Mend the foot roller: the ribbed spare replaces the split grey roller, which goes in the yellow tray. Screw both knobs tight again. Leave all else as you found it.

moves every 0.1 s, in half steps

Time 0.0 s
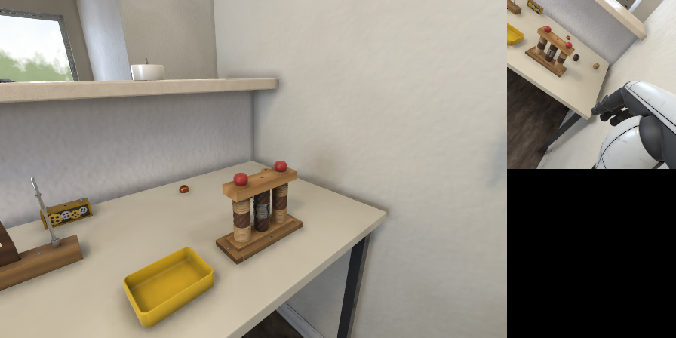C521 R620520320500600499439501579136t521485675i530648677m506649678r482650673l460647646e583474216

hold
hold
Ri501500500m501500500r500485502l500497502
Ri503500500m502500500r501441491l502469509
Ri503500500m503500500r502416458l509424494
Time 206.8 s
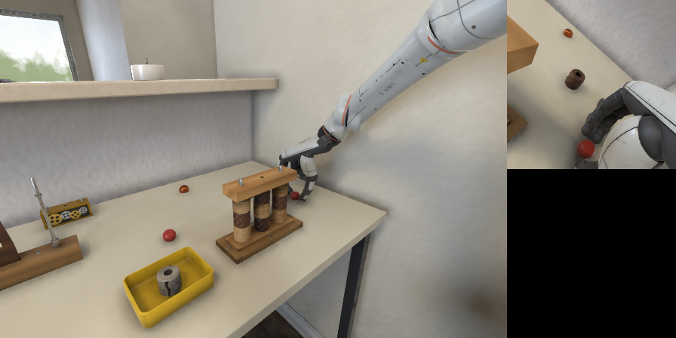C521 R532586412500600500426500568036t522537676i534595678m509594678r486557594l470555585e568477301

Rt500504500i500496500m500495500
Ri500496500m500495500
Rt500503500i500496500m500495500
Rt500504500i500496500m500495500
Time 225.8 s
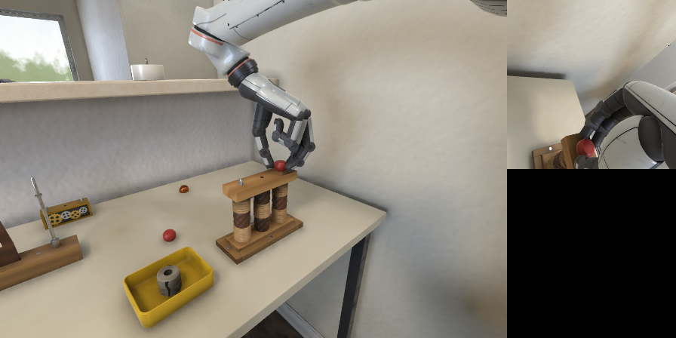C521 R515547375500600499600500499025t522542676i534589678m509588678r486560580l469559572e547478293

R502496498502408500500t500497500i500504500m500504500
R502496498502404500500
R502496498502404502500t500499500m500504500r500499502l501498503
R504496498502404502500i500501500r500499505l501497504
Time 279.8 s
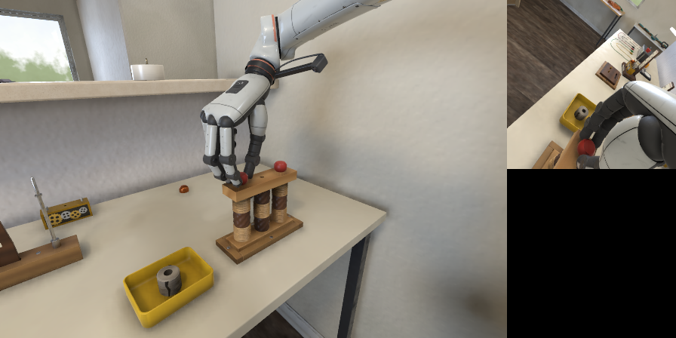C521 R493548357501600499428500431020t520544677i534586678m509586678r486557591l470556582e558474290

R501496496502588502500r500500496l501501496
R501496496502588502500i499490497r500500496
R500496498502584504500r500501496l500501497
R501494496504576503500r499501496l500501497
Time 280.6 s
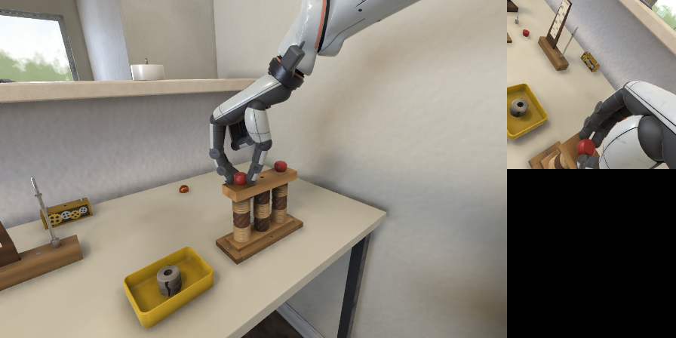C521 R493548357500600498410501544020t520545676i534586678m509586677r486558581l469558574e574469258

R500496498502550500500t504519495r500502498l500501499
R500494498502550500500
R500496498502548500500
R498496498502548500500r500502499
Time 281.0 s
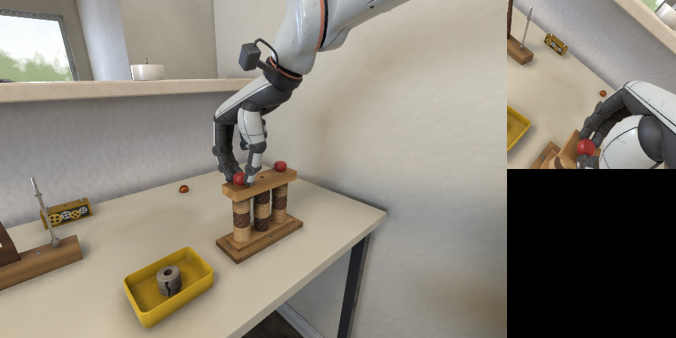C521 R493548357500600499433501574020t520545676i534586678m509586678r486560580l469559573e578470253

R498496498502548500500
R498496498502548500500
R498496498502550500500
R498496498502556498500
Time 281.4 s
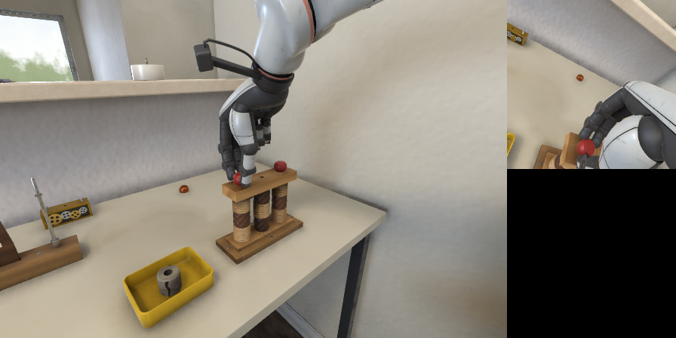C521 R493548357499600499464500593020t520545676i534586678m509586678r486561579l469559572e580470254

R498496500500560498500t505519495
R498496500500564500500
R498496500500578498500
R498498500500592498500
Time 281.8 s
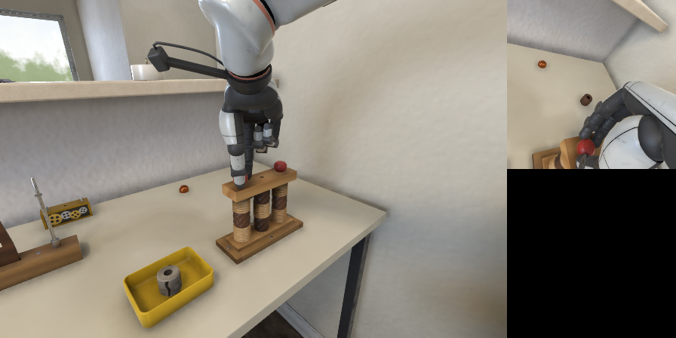C521 R493548357499600500506501600020t521545677i535586678m509586678r486561579l469559572e574469261

R496498502500598498500
R498498502500598498500
R500498502498600496500
R500498502498602496500
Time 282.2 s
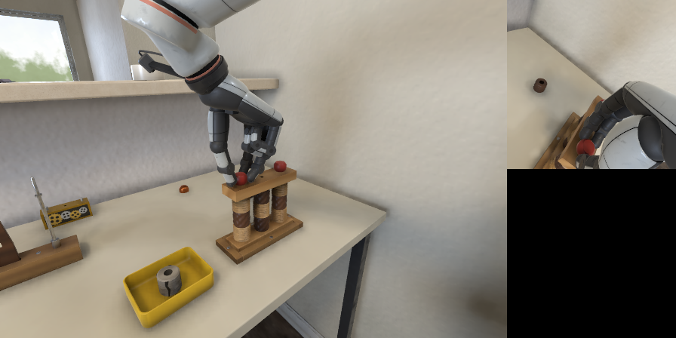C521 R492548357499600501579500562020t522545677i535586678m509585677r486561579l469559572e555471274

R500500502498600498500
R502500502498598500500
R502500502498582500500
R502500500498560498500
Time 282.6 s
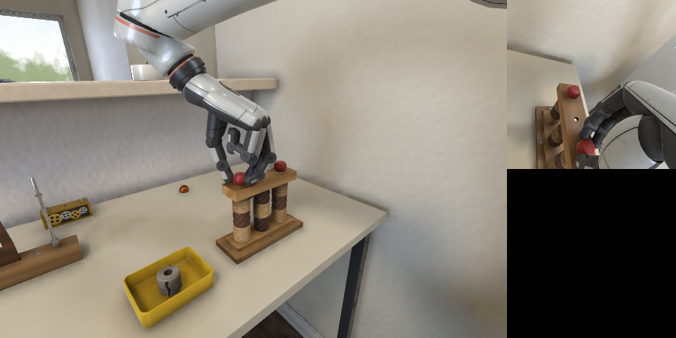C521 R492548357500600501600500503020t522545677i535586678m509585677r486561579l469559572e540478288

R502500500498534500500
R502500502498512500500
hold
hold
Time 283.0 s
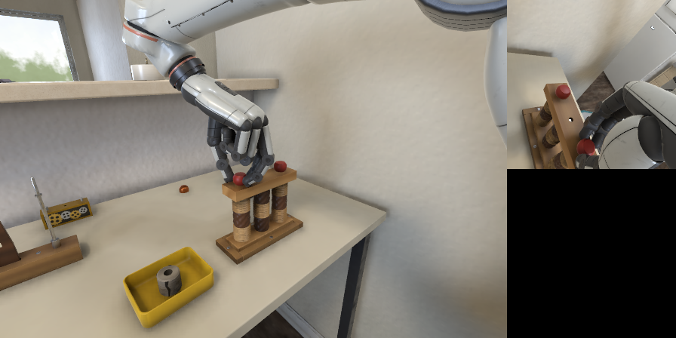C521 R492548357500600500598500482020t522545677i535586678m509585677r486561579l469559572e538480292

R502498500t503515496i498492498m500494498
R504496499500494500500t501506498i499497499m500498499
R504496499500476500500t500499500i500501500m500501500
R504496498500454500500t500499500
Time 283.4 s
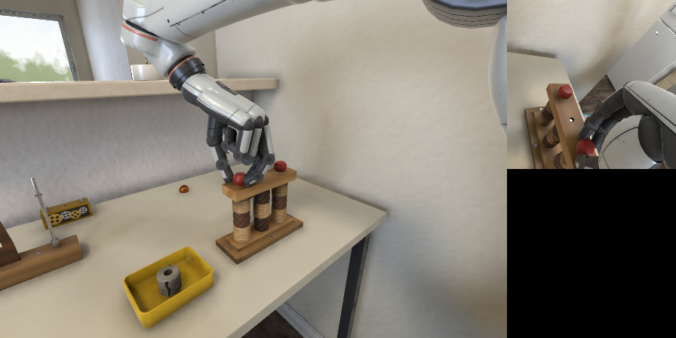C521 R492547357501600500599499486021t522544677i534587678m509586678r486561579l469559572e538479290

R504496498500432500500t500499500i500502500m500502500
R504496498500416502500t500498500i500502500m500502500
R504496498502404502500t500496500i500505500m500506500r500499501l500499501
R504496498502400502500i500505500r500498506l501497504
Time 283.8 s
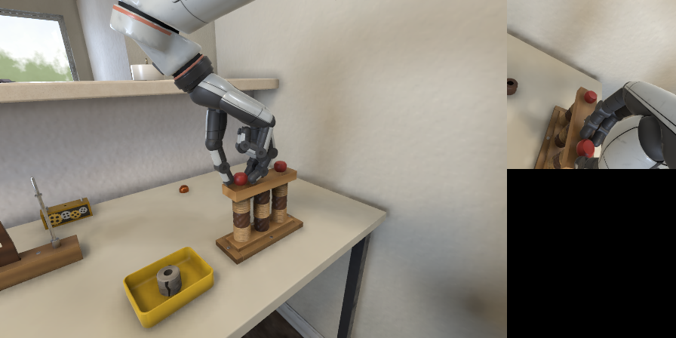C521 R493548357500600499592500540026t522541677i534589678m509588678r486561579l469559572e550473278

R502496500502398502500t500498500m500504500r500498505l502496506
R502494500502400502500t499500500i499501500r500498509l501498507
R504494498502404502500
R504496499502402504500t500501500r499500505l500500503
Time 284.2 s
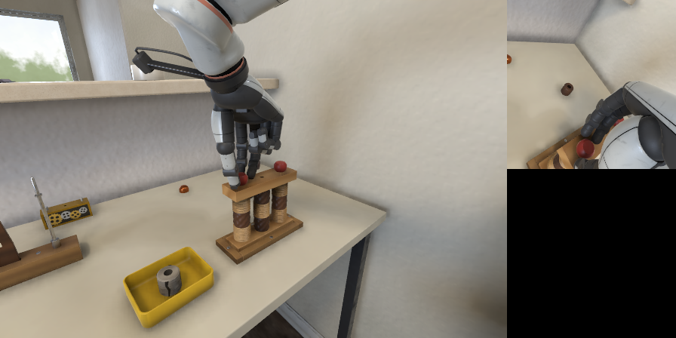C521 R493548357501600499530501595034t521538677i534593678m509593678r486558589l469556580e570469265

R504496499502412504500r500500503l501500502
R504496499502430504500r500500503l501500502
R502496500502442504500l501500503
R502496502502444504500r500499502
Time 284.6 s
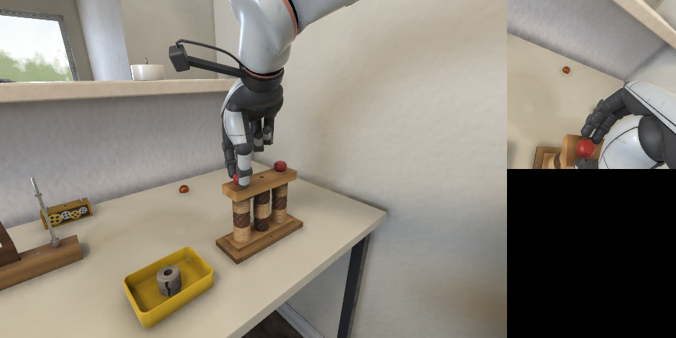C521 R493548357501600499472501596033t521539677i534593678m509593678r486558592l470556583e579470255

R504498501502448504500
R504498501500452502500
R502498502500452502500
R502498502500452502500
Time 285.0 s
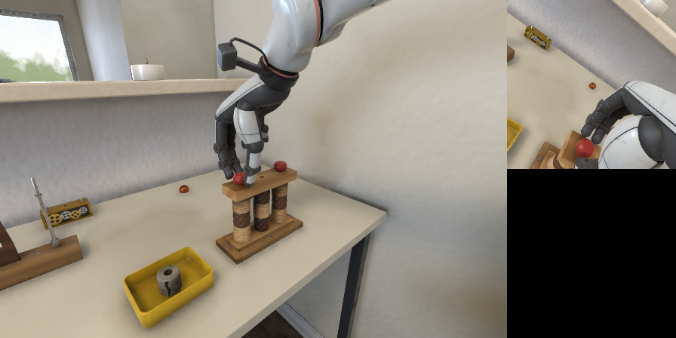C521 R493547357501600500438500578033t521539677i534593678m509593678r486557594l470556584e579470253

R502498502500452502500
R500498502498452502500
R500498502498452502500
R500500500498452502500
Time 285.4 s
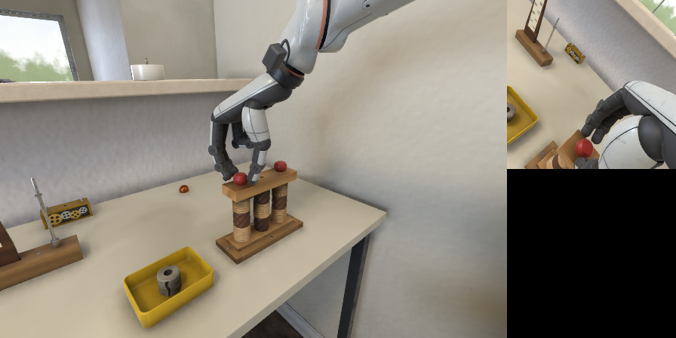C521 R493547358500600500416500554033t521539677i534593678m509593678r486557594l470556584e575469256

R500498500498448502500
R502498500498440500500
R500500502498436500500
R500500500498430500500
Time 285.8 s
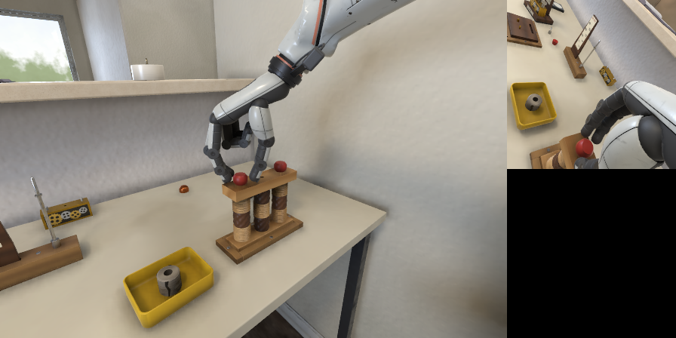C521 R493547358500600501400500509033t521539677i534593678m509593678r486557594l470556584e569469267

R500500500498422500500
R500500500498416498500
R500500500496412499500
R500500498496412499500
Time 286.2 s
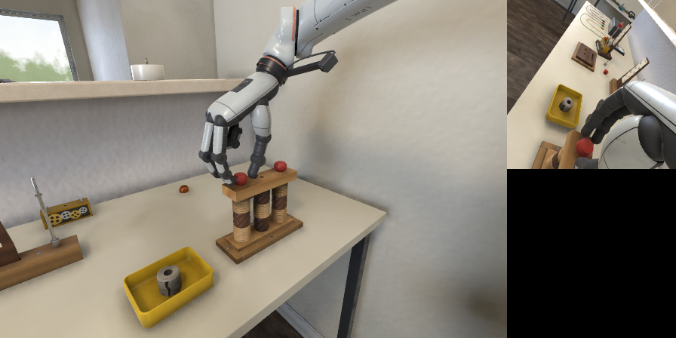C521 R492547358499600502415500448033t522539677i534593678m509593678r486557594l470556584e561472285

R500500498496422499500
R500500498496438497500
R502500498496462497500
hold
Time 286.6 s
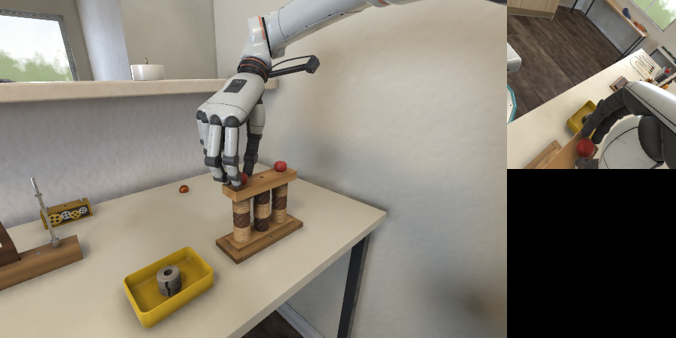C521 R492547358499600500447500415033t522539677i534593678m509593678r486557594l470556584e554477297

R502498498498498498500
hold
Rt500502500i500498500m500499500
Rt500506500i500495500m500495500
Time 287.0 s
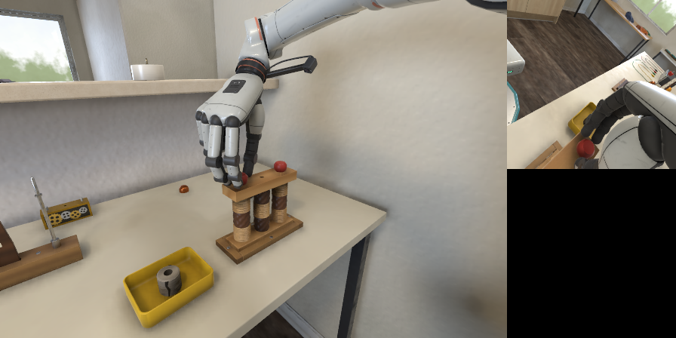C521 R492547357500600499448500415032t522540677i534593678m509593678r486557594l470556584e553478298

R502498500500502500500t500506500i500495500
Rt500506500i500494500m500495500
R502498498500502500500t500500499i500498500m500495500
R502500498500504500500i500499499m500499500
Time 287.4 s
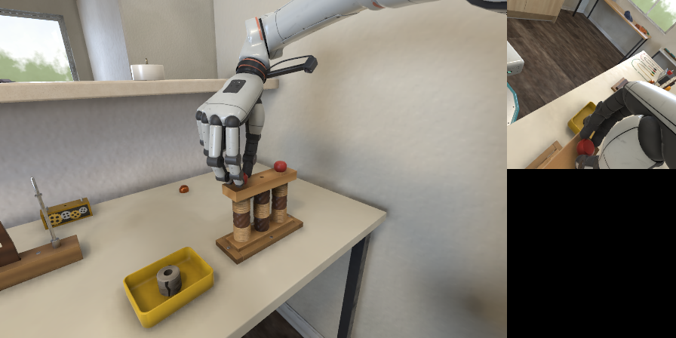C521 R492547357500600499447500415023t522543677i534588679m509588678r486557594l470556584e553478297

R502500498500504500500t500508498i499496499m500498499r500500499l500500499
R504498498500518500500t501515497i499494499m499497498r500500496l500500496
R504498498500538500500t501516497i499494499m499495498l501500496
R504498498502560502500t502516496i499493498r500500496l501501496
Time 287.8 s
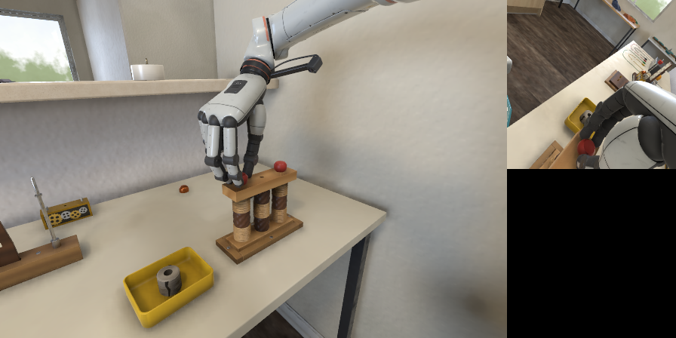C521 R493548357501600499438500422021t520545677i534587679m509587678r486557591l470556582e556476294

R501498496502578502500t503516495i499492497m500493497r500500496l501501496
R501496496502586502500t503518495i498491497m500492497r500500496
R499496496502588502500t504518495r500501496l500501497
R499496496502586504500r500501496l500501497
